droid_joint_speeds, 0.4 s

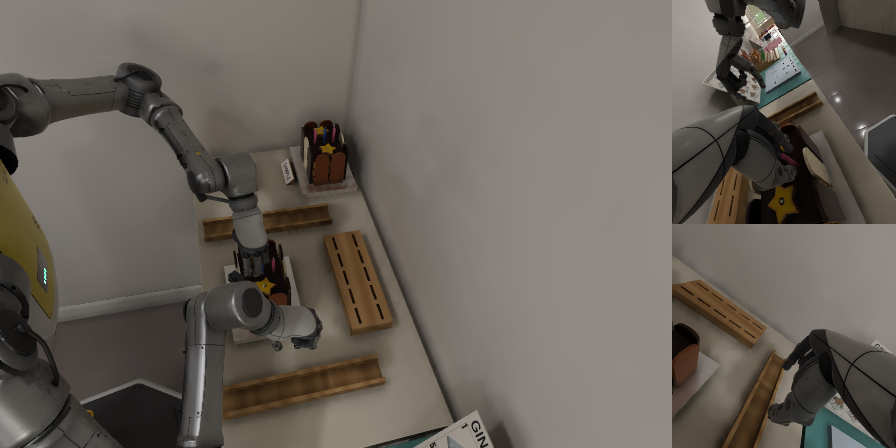R joints 18 37 -45 132 5 -100 69, 509 -199 189, 0 0 -100, 98 -21 0, 38, tips 12 13 134, 16 88 135, 7 47 80, -11 43 71. L joints 51 47 -71 120 71 -51 -13, 487 42 163, -3 0 -100, 1 100 0, 19, tips 16 -33 134, 25 -69 136, 7 -68 135, -11 -44 71. Torso joints 928. Base. Camera 314 -623 1105, 34 56 -75, 90 -44 8

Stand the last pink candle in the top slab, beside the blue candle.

[0.00, 0.00, 0.00, 0.00, 0.00, 0.00, 0.00, 0.63, 0.000, 0.000, 0.000, 0.000, 0.000, 0.000, 0.000, 0.000, 0.000, 0.000, 0.000, 0.000, 0.07, 0.05, 0.05, 0.09, 0.08, -0.05, 0.06, 0.82, 0.000, 0.000, 0.000, 0.000, 0.003, 0.000, 0.000, 0.000, 0.000, 0.000, 0.000, 0.000, 0.000, 0.000, 0.000, 0.000]
